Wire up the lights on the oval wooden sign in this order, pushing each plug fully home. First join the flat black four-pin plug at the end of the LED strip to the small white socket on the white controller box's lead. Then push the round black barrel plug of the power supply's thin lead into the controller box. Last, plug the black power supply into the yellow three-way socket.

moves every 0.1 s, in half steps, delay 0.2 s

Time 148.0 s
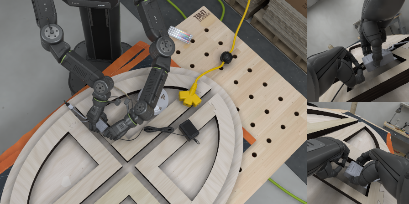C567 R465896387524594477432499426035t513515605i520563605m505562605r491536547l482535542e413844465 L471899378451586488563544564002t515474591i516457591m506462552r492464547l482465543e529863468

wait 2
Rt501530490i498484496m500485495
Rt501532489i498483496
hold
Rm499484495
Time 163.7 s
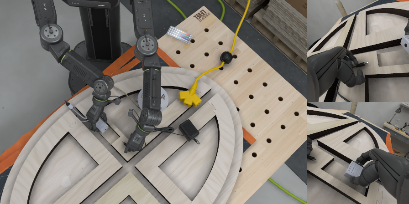C567 R465895387524594477432499426034t511516604i520562605m505562605r491536547l482535542e413844465 L494901368475596510535500594009t515476590i515445592m506464562r492466554l482467548e510849459

L492490508494502494500l501500501
L488486509490504490500
L488488509487506485500
Rt505532489i498483495 L486492507487506485500
L488496505490504490500
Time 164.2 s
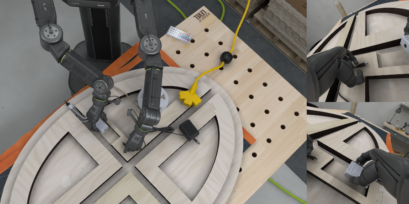C567 R465895387524594477432499426034t511516604i520562605m505562605r491536547l482535542e413844465 L493901368478597508536501593009t515476590i515445592m506464562r492467556l482467549e516849460

L490498504494504494500
L494500504
L496502506498500498500
L498502506
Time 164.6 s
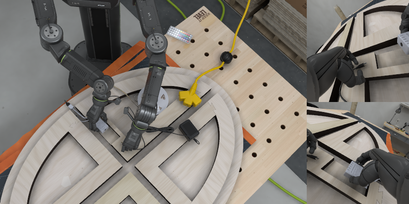C567 R465895387524594477432499426034t512515605i520562605m505562605r491536547l482535542e413844465 L492900368485599502539504592009t515476590i515445592m506464562r492467556l482467550e521848461

hold
hold
hold
hold
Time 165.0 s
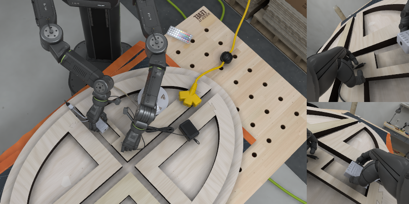C567 R465895387524594477432499426034t512515605i520562605m505562605r491536547l482535542e413844465 L492901368486599502539504592009t515476590i515445592m506464562r492467556l482467550e521848461

hold
L498496506
L498496508
hold
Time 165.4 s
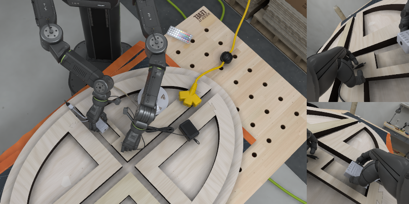C567 R465895387524594477432499426034t512515605i520562605m505562605r491536547l482535542e413844465 L492901368486599502539504592009t515476590i515445592m506464562r492467556l482467550e521848461

hold
hold
hold
L494498500498502500500
